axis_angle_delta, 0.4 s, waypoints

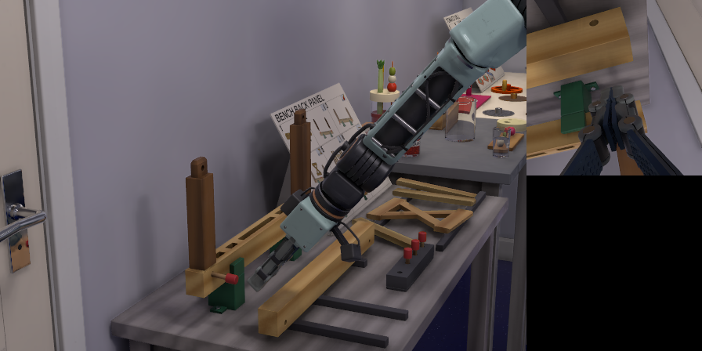R 485 337 858, 64 4 -77, -7 100 0, 0. Base. Camera -190 1494 1419, 48 -83 -28, -87 -50 -2

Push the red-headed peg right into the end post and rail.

position: 0.2 0.1 0.0; rotation: 0.76 -0.49 0.43 0.2; gripper: 0.0
